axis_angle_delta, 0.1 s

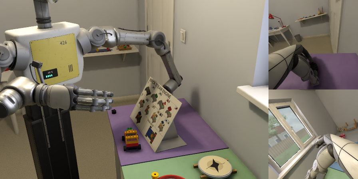R 636 -119 555, 22 94 -25, 97 -18 17, 104, tips 9 -10 133, 25 112 135, 7 113 135, -11 113 131. L 106 787 13, 2 34 -94, 100 -5 0, 15, tips 16 -28 122, 18 -72 124, 7 -47 79, -11 -44 71. Base. Camera 1247 -518 879, -69 60 -40, 67 74 -4

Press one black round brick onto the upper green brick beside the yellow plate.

right position: 0.0 0.0 0.0; rotation: 0.71 -0.71 -0.05 0.1
left position: 0.0 0.0 0.0; gripper: 0.1; thumb: 0.2 -2.1 -0.7; index: 0.4 2.0 -1.0; middle: 0.0 0.0 -0.3; ring: 0.0 0.0 -0.2
base: 0.0 0.0 0.0
